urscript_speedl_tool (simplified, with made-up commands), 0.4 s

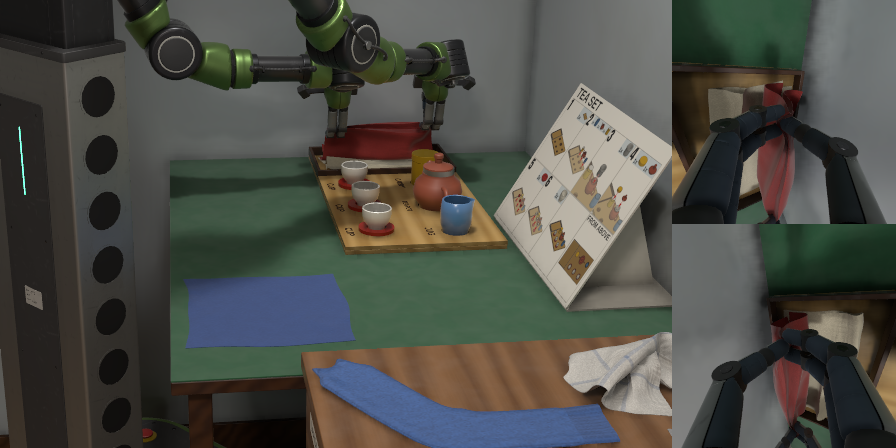R 212 666 2348, -6 90 43, 12 43 -89, 0, tips 0 -3 141, 12 7 144, -12 6 144. L 7 679 2323, -6 90 43, -13 -43 89, 0, tips 0 5 141, 12 -7 144, -12 -8 144. Base. Camera 763, 1 36 93, 100 -2 0

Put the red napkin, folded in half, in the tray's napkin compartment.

right: speedl(in_tool([0.000, 0.072, 0.025, -0.21, -0.01, 0.00]), a=5)
right: rq_move(255)
right: set_thumb([0.000, 0.000, 0.000])
right: set_index([0.000, 0.000, 0.000])
right: set_middle([0.000, 0.000, 0.000])
left: speedl(in_tool([-0.001, -0.060, 0.014, 0.21, 0.00, 0.00]), a=5)
left: rq_move(255)
left: set_thumb([0.000, 0.000, 0.000])
left: set_index([0.000, 0.000, 0.000])
left: set_middle([0.000, 0.000, 0.000])
set_base([0.000, 0.000, 0.000])
